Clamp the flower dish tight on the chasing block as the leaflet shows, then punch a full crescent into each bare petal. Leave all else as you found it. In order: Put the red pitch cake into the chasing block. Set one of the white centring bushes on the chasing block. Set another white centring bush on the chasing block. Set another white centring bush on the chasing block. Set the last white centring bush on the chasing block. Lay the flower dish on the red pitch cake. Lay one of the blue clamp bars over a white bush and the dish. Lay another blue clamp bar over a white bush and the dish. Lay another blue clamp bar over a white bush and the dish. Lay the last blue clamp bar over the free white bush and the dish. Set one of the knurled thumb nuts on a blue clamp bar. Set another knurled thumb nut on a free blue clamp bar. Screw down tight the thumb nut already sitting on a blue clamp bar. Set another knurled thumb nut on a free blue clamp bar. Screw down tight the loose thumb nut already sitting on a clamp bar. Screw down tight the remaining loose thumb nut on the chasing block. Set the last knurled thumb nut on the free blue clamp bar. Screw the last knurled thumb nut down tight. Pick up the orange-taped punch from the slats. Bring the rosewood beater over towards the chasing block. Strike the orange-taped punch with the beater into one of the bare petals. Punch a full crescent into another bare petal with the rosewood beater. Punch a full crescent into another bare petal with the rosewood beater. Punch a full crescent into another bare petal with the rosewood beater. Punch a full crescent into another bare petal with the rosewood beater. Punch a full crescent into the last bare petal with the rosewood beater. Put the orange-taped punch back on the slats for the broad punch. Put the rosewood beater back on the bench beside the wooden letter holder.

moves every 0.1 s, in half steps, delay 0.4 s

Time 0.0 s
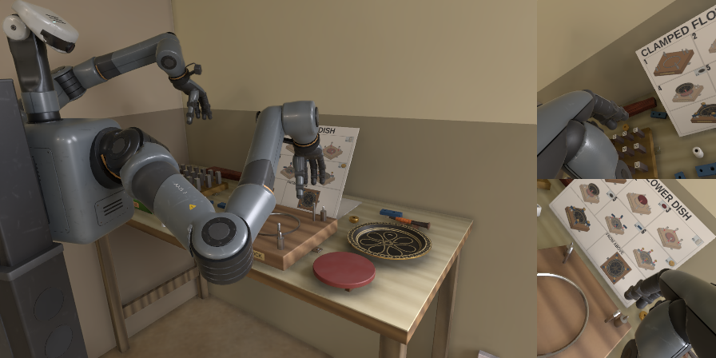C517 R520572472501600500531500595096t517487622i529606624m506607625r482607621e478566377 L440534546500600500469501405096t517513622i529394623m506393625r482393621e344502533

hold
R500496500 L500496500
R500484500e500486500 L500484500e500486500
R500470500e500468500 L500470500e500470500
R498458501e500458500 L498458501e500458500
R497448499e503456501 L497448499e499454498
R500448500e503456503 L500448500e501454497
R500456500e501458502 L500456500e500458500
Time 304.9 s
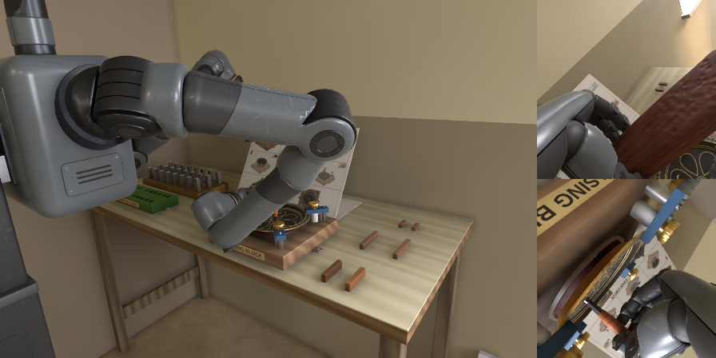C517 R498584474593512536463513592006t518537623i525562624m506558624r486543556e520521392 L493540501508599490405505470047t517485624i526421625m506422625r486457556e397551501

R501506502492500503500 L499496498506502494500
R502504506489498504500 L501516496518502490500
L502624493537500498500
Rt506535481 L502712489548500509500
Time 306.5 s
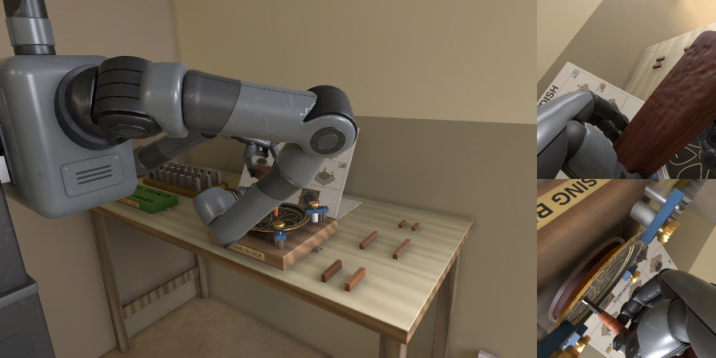C517 R498584475592515536462516591006t517537623i525562624m506558624r486543556e520519391 L493566500508598515404512473047t517486624i526421625m506422625r486457556e386561497

L500614494522500507500
L497444503490502495500
L498356507473500490500
L497376503474500492500
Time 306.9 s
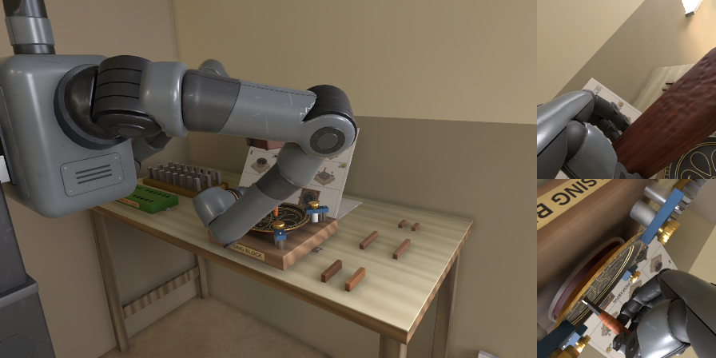C517 R498584475592515536462516591006t517537623i525562624m506558624r486543556e520519391 L493550500511599505405512472047t516486624i526421625m506422625r486457556e391556500

L501538497508500504500
L503684490538500512500
L500610494522500507500
L497446503488502496500e510484511
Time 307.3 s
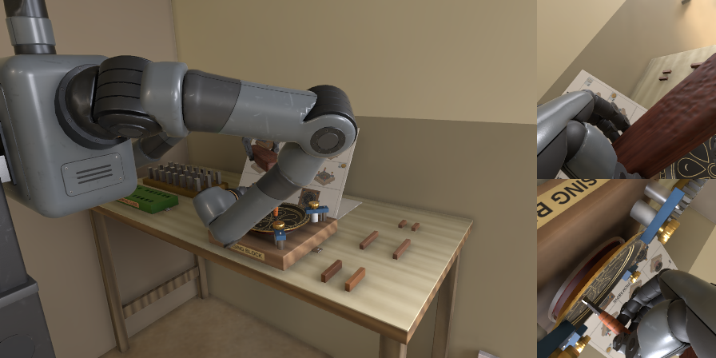C517 R498584475592515536462516591006t517537623i525562624m506558624r486543556e520519391 L493551501512599506405513472047t516486624i526421625m506422625r486457556e390557499

L499354509471500491500
L498376505475500494500
L502536495507500502500
L505684490537500510500
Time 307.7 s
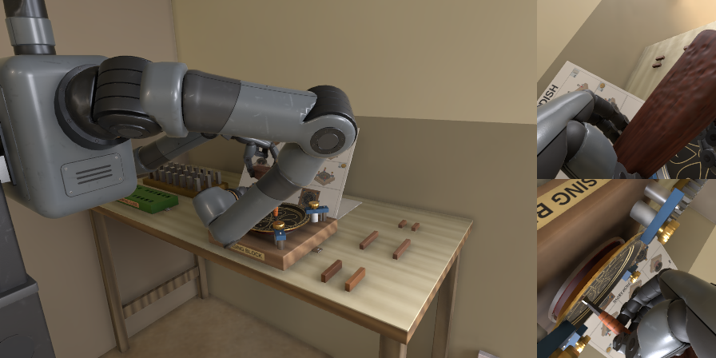C517 R498584475592515536462516591006t517537623i525562624m506558624r486543556e520519391 L493566500507599516404511473047t516486624i526421625m506422625r486457556e386561497

L498614494524500507500
L497446503490500497500
L498354507471500491500
L497376503474502492500
